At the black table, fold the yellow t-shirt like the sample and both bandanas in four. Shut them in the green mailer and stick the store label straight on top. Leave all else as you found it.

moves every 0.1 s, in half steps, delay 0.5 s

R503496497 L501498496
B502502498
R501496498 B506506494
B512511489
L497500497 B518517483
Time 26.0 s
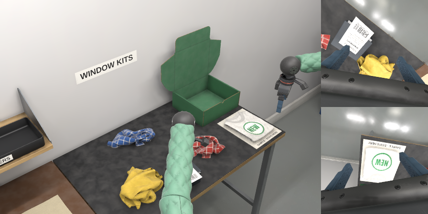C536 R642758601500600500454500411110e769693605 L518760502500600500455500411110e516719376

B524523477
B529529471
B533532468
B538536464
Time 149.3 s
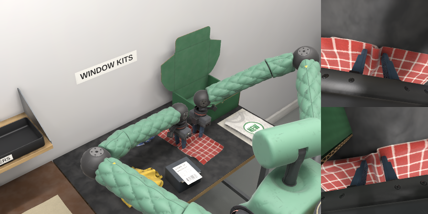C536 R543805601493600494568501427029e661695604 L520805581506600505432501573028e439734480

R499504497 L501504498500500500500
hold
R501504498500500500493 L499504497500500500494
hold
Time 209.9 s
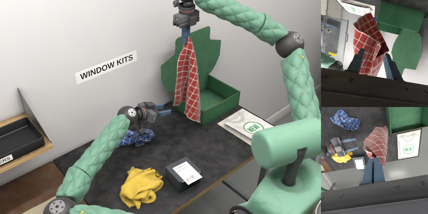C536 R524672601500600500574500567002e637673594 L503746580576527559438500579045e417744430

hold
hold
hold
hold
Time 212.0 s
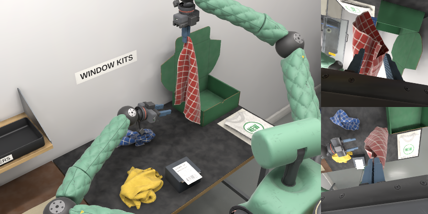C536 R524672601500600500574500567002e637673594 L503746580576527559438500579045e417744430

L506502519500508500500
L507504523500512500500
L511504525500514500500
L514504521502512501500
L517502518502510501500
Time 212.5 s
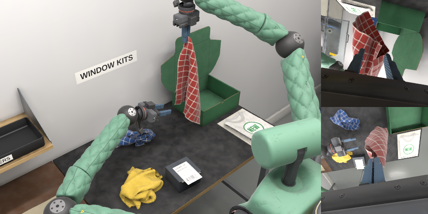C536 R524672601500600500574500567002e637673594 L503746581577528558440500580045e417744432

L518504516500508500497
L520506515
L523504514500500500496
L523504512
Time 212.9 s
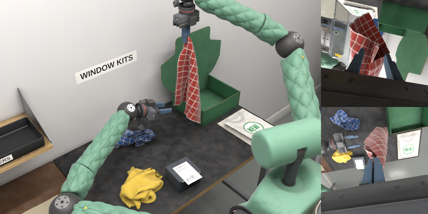C536 R524672601500600500574500567002e637673594 L505748586581528551447500585045e419749440

L526504511
L521504507
L515502505
L510500501
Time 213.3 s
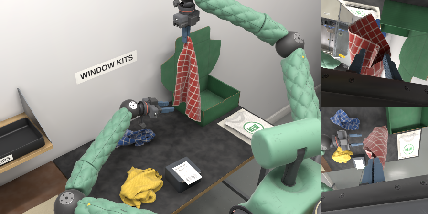C536 R524672601500600500574500567002e637673594 L509750590583528548450500587041e421751445

hold
hold
hold
hold
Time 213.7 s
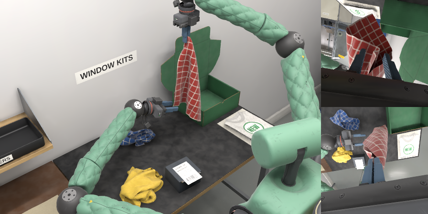C536 R524672601500600500574500567002e637673594 L513751592583528548450500587041e422752448

hold
hold
L501496498500500500489
hold
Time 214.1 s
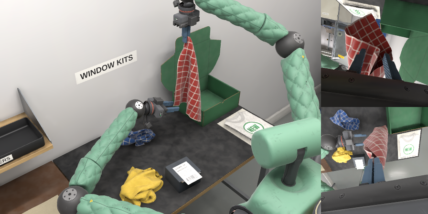C536 R524672601500600500574500567002e637673594 L514751592583528548450500587041e422752449

hold
hold
L501498498500500500490
hold
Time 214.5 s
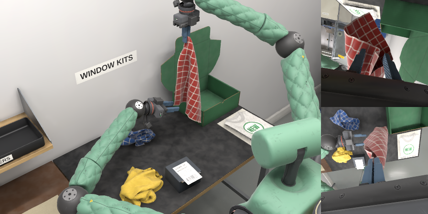C536 R524672601500600500574500567002e637673594 L514751592583528548450500587041e422752449

L501496498500500500495
hold
L501496498500500500495
hold
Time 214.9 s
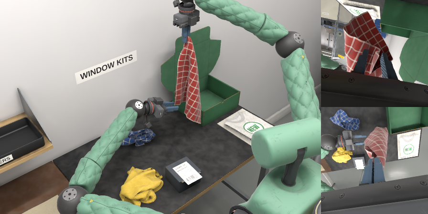C536 R524672601500600500574500567002e637673594 L514751592583528548450500587020e422752449

hold
hold
hold
hold
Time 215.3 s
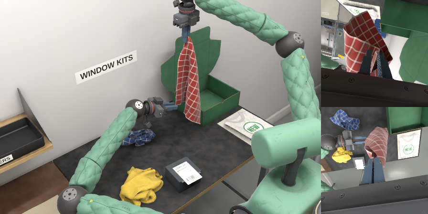C536 R524672601500600500574500567002e637673594 L514751592583528548450500587010e423752449

L501498496502500501503
L501498496502500501503
L501496498500500500503
L501496498500500500495
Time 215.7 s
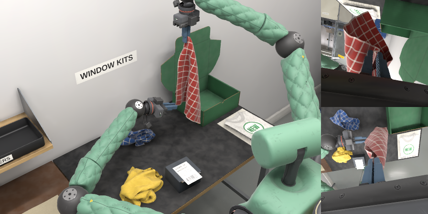C536 R524672601500600500574500567002e637673594 L514751592583528548450500587010e423752449

hold
hold
hold
hold
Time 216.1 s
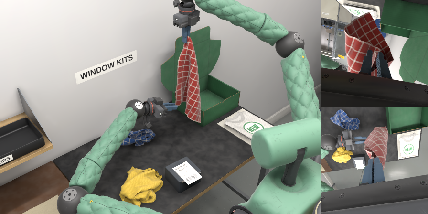C536 R524672601500600500574500567002e637673594 L514751592583528548450500587013e422752449

hold
hold
L501496498500500500495
hold
hold
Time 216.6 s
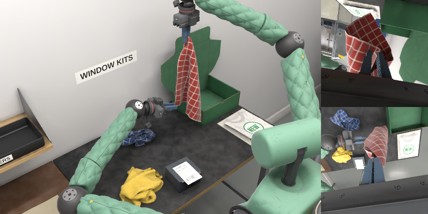C536 R524672601500600500574500567002e637673594 L514751592583528548450500587013e422752449

hold
hold
hold
hold
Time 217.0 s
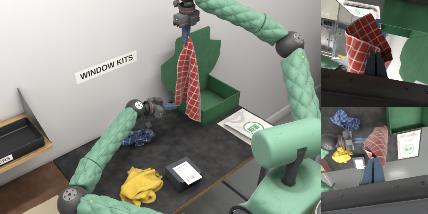C536 R524672601500600500574500567002e637673594 L514751592583528548450500587001e422752449

hold
hold
hold
hold
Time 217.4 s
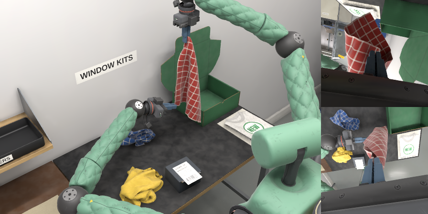C536 R524672601500600500574500567002e637673594 L514751592583528548450500587001e422752449

hold
B498496500
B491486500
B483474500
